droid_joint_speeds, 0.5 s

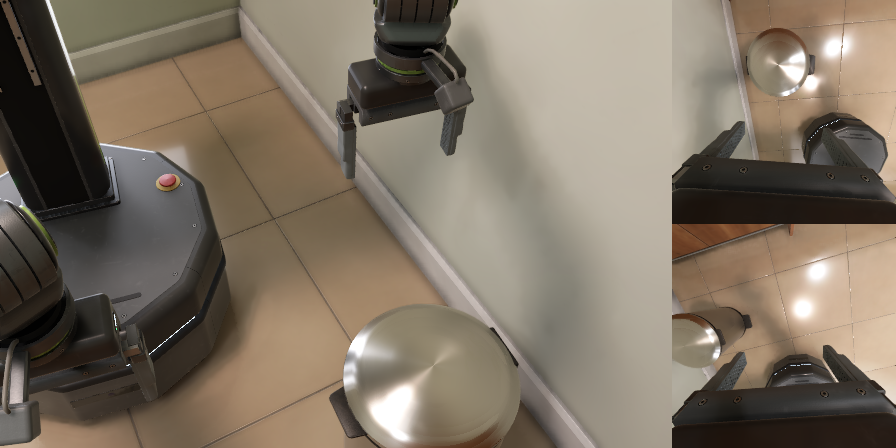R joints 57 -22 49 -7 -104 28, 596 74 667, 0 0 -100, 0 -100 0, 110. L joints 11 57 110 62 -111 20, 419 448 703, 0 0 -100, 0 -100 0, 110. Torso joints 504. Camera 932 204 1232, -62 21 -75, 32 95 0

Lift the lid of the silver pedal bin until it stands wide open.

[0.00, 0.00, 0.01, 0.00, -0.01, 0.00, 0.00, 0.01, 0.00, 0.00, 0.00, 0.00, 0.00, 0.00, -0.059]
